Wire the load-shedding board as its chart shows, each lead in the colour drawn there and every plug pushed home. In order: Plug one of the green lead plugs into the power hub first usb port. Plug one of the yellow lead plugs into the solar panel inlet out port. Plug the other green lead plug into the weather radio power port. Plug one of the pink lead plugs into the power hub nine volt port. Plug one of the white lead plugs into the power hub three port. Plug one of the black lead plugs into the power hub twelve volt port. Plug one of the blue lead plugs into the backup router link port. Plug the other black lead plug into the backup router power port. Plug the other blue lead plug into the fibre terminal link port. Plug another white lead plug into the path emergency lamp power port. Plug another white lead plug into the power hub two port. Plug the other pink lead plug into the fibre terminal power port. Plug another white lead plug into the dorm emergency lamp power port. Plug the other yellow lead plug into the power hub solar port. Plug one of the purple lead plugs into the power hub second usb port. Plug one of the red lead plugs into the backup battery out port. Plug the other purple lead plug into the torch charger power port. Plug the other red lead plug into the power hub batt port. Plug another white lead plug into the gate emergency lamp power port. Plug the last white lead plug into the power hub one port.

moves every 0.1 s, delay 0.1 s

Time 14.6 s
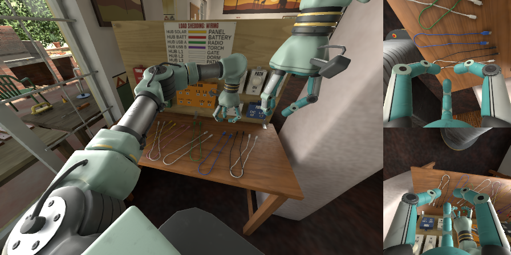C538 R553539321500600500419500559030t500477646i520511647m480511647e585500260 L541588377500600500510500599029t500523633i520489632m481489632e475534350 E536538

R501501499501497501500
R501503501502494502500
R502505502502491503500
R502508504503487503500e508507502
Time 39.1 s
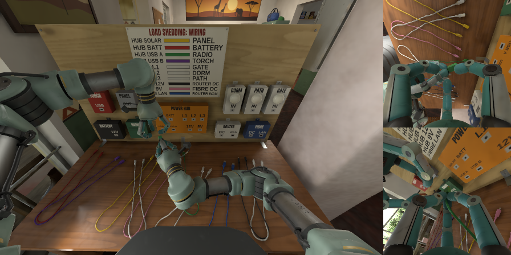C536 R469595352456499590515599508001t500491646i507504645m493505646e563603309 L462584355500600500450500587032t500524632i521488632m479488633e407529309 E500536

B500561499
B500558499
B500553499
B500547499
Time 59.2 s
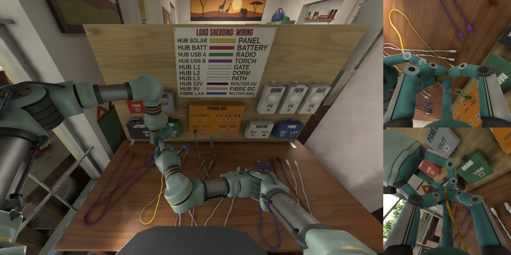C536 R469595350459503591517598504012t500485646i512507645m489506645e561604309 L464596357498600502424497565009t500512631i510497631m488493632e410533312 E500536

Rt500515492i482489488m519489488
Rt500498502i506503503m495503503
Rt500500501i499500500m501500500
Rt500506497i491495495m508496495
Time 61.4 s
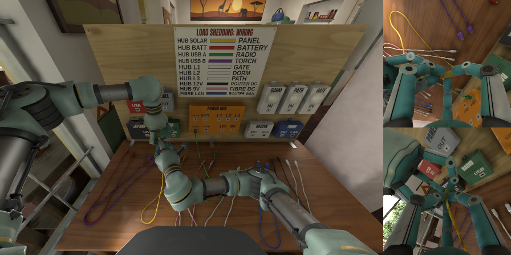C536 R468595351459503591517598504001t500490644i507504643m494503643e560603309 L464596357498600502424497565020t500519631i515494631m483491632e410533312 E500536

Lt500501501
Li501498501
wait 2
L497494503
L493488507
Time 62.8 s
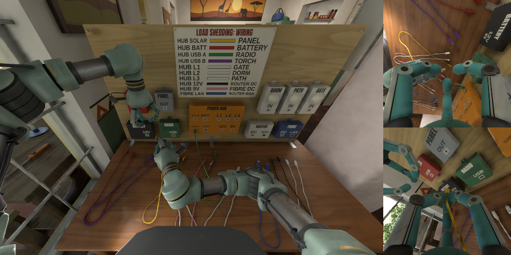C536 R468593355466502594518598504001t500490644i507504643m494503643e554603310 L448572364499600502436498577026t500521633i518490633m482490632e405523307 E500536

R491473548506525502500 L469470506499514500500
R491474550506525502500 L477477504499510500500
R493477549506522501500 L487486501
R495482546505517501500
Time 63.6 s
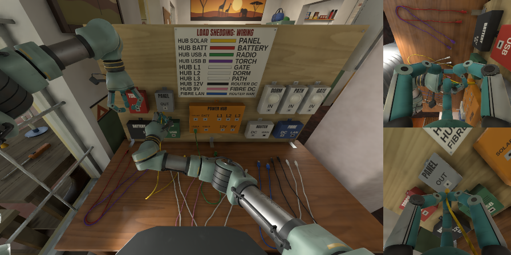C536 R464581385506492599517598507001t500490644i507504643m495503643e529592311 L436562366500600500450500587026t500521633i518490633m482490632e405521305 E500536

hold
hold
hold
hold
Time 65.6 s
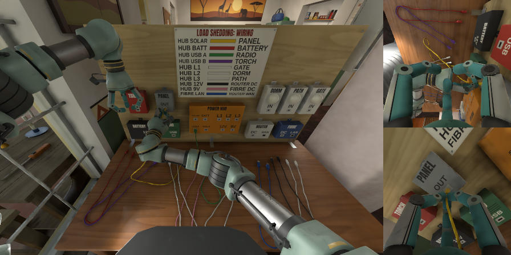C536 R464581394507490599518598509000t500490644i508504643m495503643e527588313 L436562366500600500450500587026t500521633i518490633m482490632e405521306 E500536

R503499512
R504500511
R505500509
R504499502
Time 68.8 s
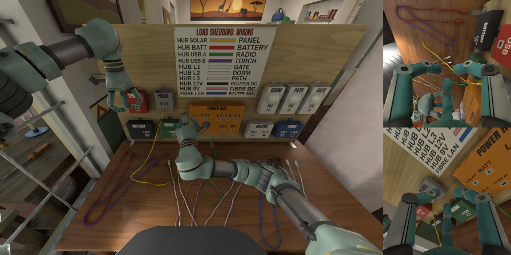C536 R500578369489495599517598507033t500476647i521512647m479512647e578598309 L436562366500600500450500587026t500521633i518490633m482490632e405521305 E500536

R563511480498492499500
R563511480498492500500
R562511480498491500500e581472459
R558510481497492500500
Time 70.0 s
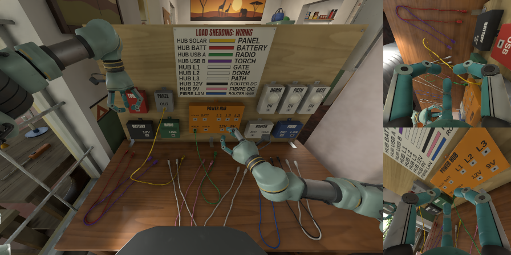C536 R541587357469500595517598505033t500476647i521512647m479512647e627583281 L436562366500600500450500587026t500521633i518490633m482490632e405521305 E500536

hold
B500497500
B500489500
B500477500
B501465500
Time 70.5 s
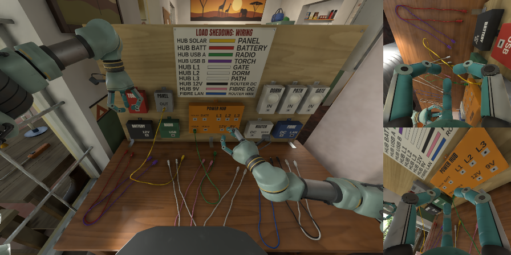C536 R541587357469500595517598505033t500476647i521512647m479512647e630583281 L436562366501600500450500587026t500521633i518490633m482490632e408521305 E500536

B501454501
B501446501
B501441500
B501440500
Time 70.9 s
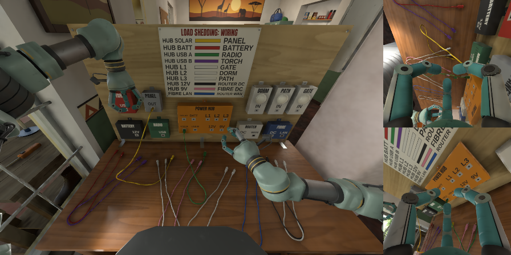C536 R542587357469500595517598505033t500476647i521512647m479512647e628583280 L437562366500600500450500587026t500521633i518490633m482490632e406521305 E500536

B501440500
B501443500
B500449500
B500458501
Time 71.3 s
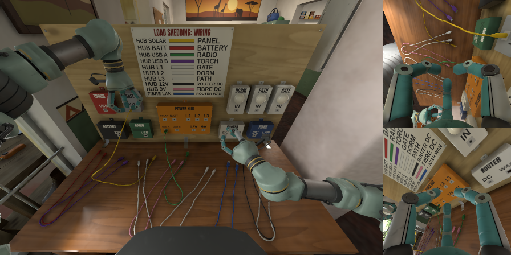C536 R541587357469500595516598505033t500476647i521512647m479512647e628583281 L436562366500600500450500587026t500521633i518490633m482490632e406521305 E500536

B501468500
B501479500
hold
hold
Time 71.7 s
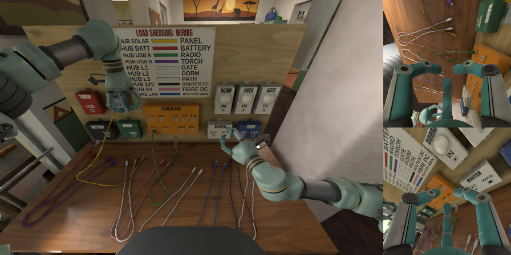C536 R540587357468500595516599505033t500476647i521512647m479512647e624583282 L435561366500600500450500587026t500521633i518490633m482490632e402521305 E500536

hold
R499498498
hold
hold
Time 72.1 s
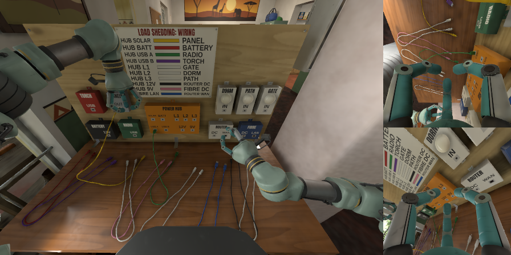C536 R541587357469500595517598505033t500476647i521512647m479512647e628583281 L436562366500600500450500587026t500521633i518490633m482490632e406521305 E500536

hold
hold
hold
R490498506 L505508498500503500500t500502500i502499500m498499500
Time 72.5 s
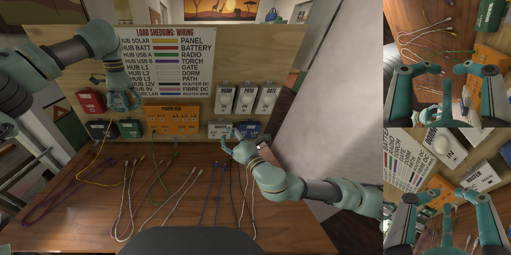C536 R541587357469500595517598505033t500476647i521512647m479512647e626583281 L436562366500600500450500587026t500521633i518490633m482490632e404521305 E500536

R482499513 L513517499500506500500
R469499523 L523530500500510500500
R459499526 L529540501500512500500
R447499520 L534547501500514500500
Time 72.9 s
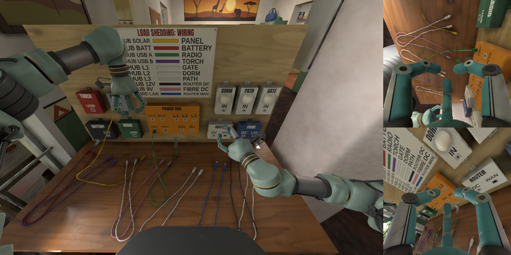C536 R534587362469500595517598505033t500476647i521512647m479512647e618586290 L441569367500600500457500590029t500523633i520489633m480489632e405527308 E500536

R441498509 L537551501500516500500
R442498491 L539552500500517499500
R450498477e451523522 L540553499501517499500
R462499473e461521514 L539553499501516499500
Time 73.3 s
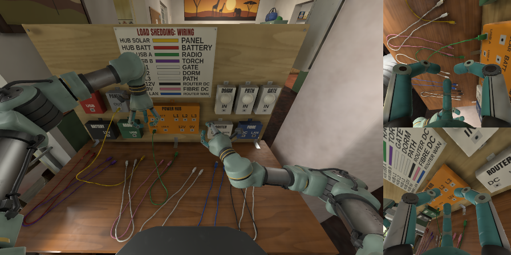C536 R517587365469500595517598505033t500476647i521512647m479512647e605591299 L452584367500600499472500596030t500523633i520489633m480489632e409536312 E500536

R473499476e470515509 L537554500501515500500
R485499486 L533557500500513500500
R493499493 L529559500500511500500
L521562500500509500500
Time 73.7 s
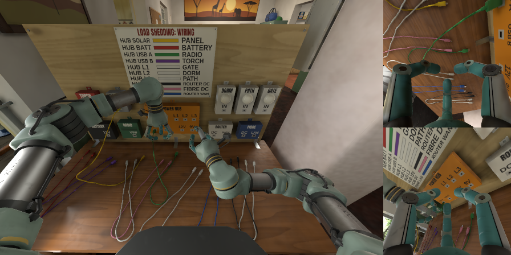C536 R506587358469500595517598505033t500476647i521512647m479512647e593598303 L466606368500600500492500600030t500523633i520489633m480489632e417553318 E500536

L515563500501506500500
L507561499
L503556498
L500545498
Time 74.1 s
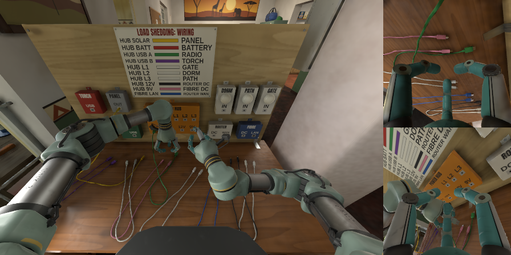C536 R506587357469500595517598505033t500476647i521512647m479512647e593598303 L471628368500600500498500600030t500523633i520489633m480489632e421568318 E500536

L500533498
L500518499
hold
L500501499
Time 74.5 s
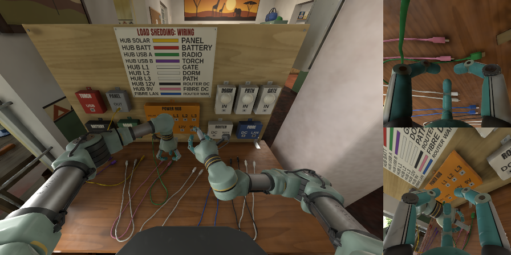C536 R506587358469500595517598505033t500476647i521512647m479512647e593598303 L471639368500600500498500600030t500523633i520489633m480489632e422574318 E500536

hold
hold
hold
L504498508501496499500t500503500i502498500m497498500
L509498519501491499500
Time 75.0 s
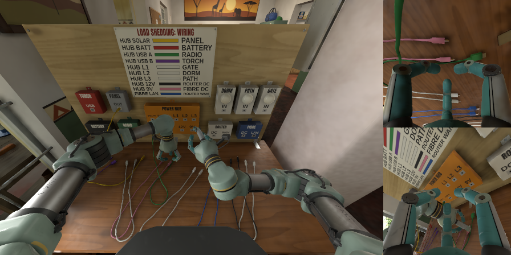C536 R506587358469500595517598505033t500476647i521512647m479512647e593598303 L471639368500600500498500600030t500523633i520489633m480489632e421574318 E500536

L515498532502485499500
L519499539503481500500
L518499537504482500500i501500500
L514498529503485500500
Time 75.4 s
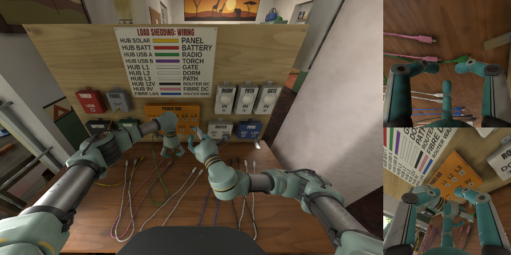C536 R506587358469500595517598505033t500476647i521512647m479512647e593598303 L476639379501600502481498598036t500526633i522487633m477487632e437573321 E500536

L508497517503491500500
hold
hold
hold
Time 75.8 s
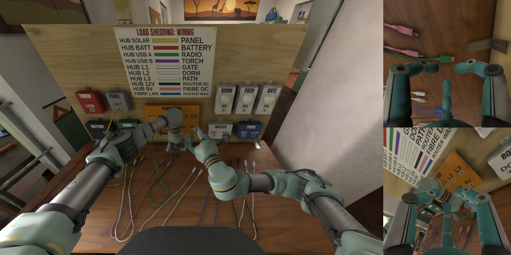C536 R506587357469500595517598505033t500476647i521512647m479512647e593598303 L479639386500600505471496595036t500526633i523487633m477487632e444573321 E500536

hold
hold
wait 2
L498498497
hold
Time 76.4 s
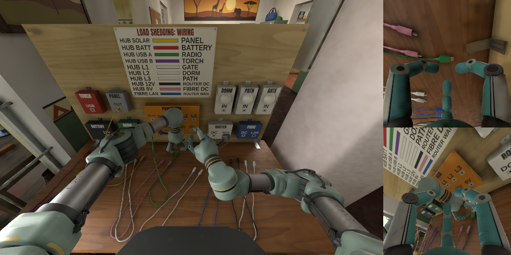C536 R506587357469500595517598505033t500476647i521512647m479512647e593598303 L479639386500600505471495595036t500526633i523487633m477487632e444573321 E500536

hold
hold
hold
L496509499
L492519500
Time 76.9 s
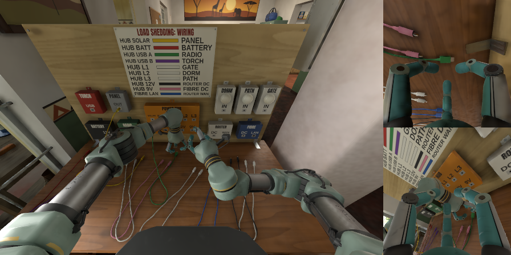C536 R506587358469500595517598505033t500476647i521512647m479512647e593598303 L479639386500600505471495595036t500526633i523487633m477487632e443573321 E500536

L491527501
L492528501
L495524500
L498517498
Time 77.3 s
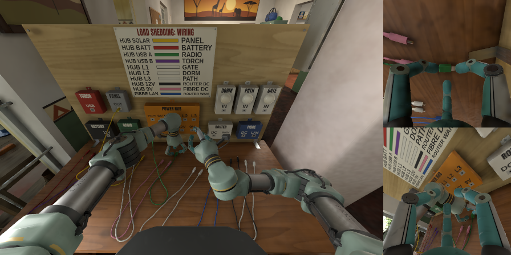C536 R506587358469500595517598505033t500476647i521512647m479512647e593598303 L476648387500600505470495595036t500526633i523487633m477487632e446578320 E500536

L499509498
hold
hold
Lt500495500i497501501m503502501
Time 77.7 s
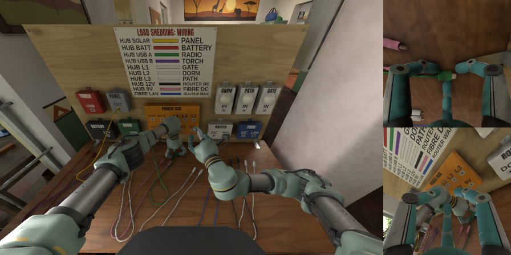C536 R506587358469500595517598505033t500476647i521512647m479512647e593598303 L476652387500600505471495595036t500526633i522487632m477487632e448579320 E500536

Li497502501m504502501
Lt500495500i497502501
Lt500497500i497502501m504502501
Lt500497500i497502501m504502501
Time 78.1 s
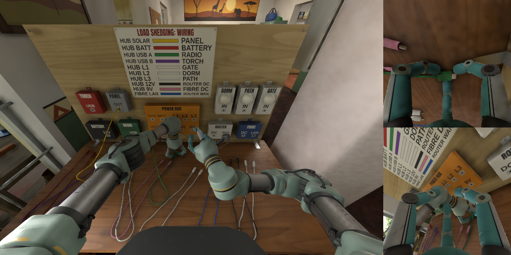C536 R506587358469500595517598505033t500476647i521512647m479512647e593598303 L476652387500600505471495595027t500521633i519489632m481489632e448579320 E500536

Lt500497500i497502501m504502501
Lt500496500i496502501m501501501
Lt500501499i500499500m501501499
Lt500499498i497501498m504502498
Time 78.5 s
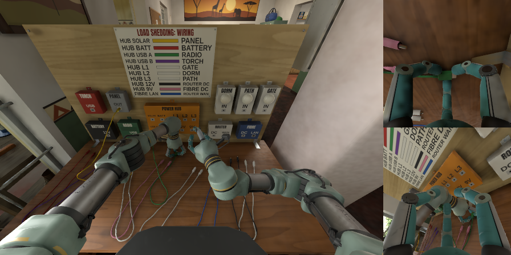C536 R506587358469500595517598505033t500476647i521512647m479512647e593598303 L476651387500600505471495595022t500518633i517491632m483490633e448579320 E500536

Lt500497497i494503496m508504496
Lt500495497i492504496m509505495
hold
hold
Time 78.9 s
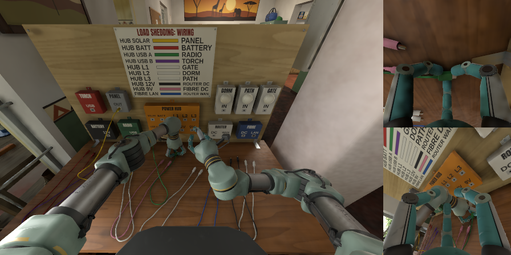C536 R506587358469500595517598505033t500476647i521512647m479512647e593598303 L476652387500600505471495595019t500517631i516493630m484491631e448579320 E500536

Li494500497
L499497497
L499492496i494499497
L499484494500499500500m508505496
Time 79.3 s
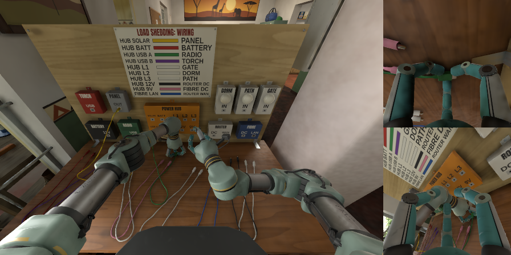C536 R506587358469500595517598505033t500476647i521512647m479512647e593598303 L476652387500600505471495595018t500516631i515494630m484491631e447579320 E500536

L499475489500497500500m508506495e480487503
L499466482500495499500
L499458474500493499500i494499497
R495498496 L498452469500491499500
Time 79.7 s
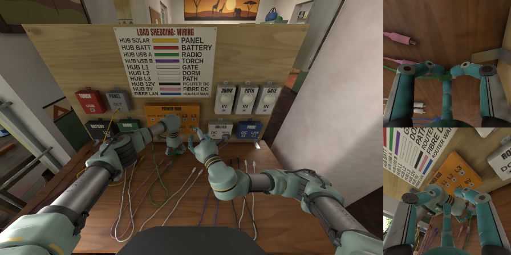C536 R506587357469500595517598505033t500476647i521512647m479512647e593598303 L476644383500600506467495594018t500516631i515494630m484491631e436574320 E500536

R487497491500499500500 L497447466499489498500
R476496484500497500500 L494444466499487498500i493498498
R466495478500496500500 L491443467499484497500
R457495474501495500500 L487443468499481497500
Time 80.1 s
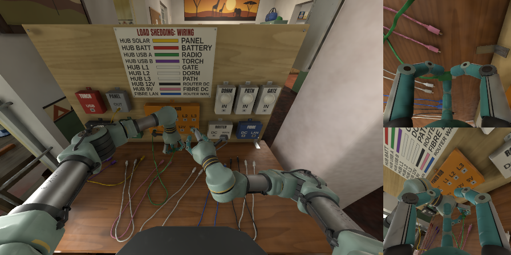C536 R502587355467500595517598505033t500476647i521512647m479512647e590599304 L475629374502600506457495590018t500516631i515494630m484491632e425566320 E500536

R451495470501494500500 L484443470499479497500
R450500472500494500500 L481444472499478497500e470456488
R454507477500495500500 L481448475499477497500e474458487
R462514485 L483455479499480497500e478464487
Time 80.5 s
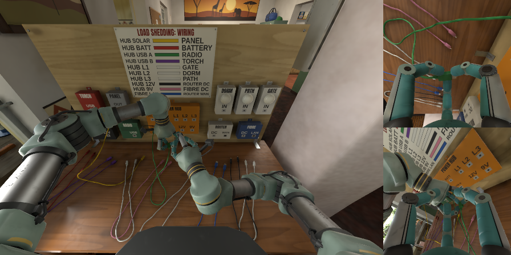C536 R487586346461500592516598507033t500476647i521512647m479512647e575605306 L470610364504600507437497577018t500516631i515494631m483491632e413552316 E500536

R473517492500498500500 L487465484499484497500
R484513497 L491476490500489498500
R493508499 L496487494
hold
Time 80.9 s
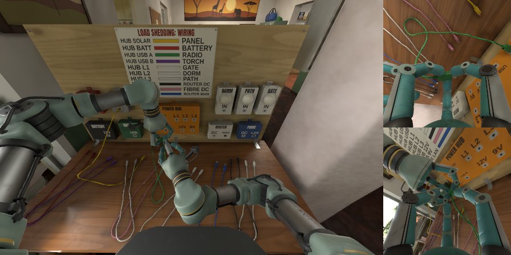C536 R476591343459500591516598507033t500476647i521512647m479512647e566609306 L465597358506600508422500563018t500516631i515494631m483491632e406542312 E500536

hold
hold
Li493497497m509507494
hold
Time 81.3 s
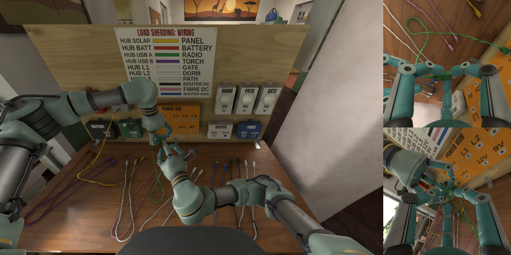C536 R475592343458500591516598507033t500476647i521512647m479512647e565609305 L465596358506600507421500561018t500516631i514494631m483491632e405541311 E500536

L502499500
R502498499
hold
hold
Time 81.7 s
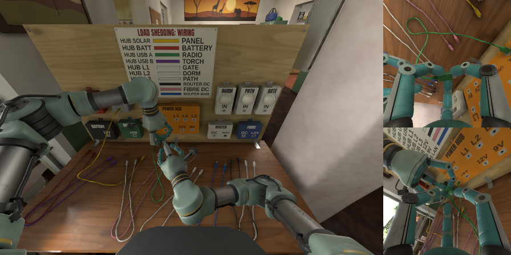C536 R475592343458500591516598507033t500476647i521512647m479512647e565609305 L465596358506600507421500561018t500516631i514493631m483492632e405541312 E500536

L501498499
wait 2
R497502505500498500500t500505500i495497500m505497500
R493505511499496500500 Lt500498499
R490506516499495500500t500505500i495497500m505497500
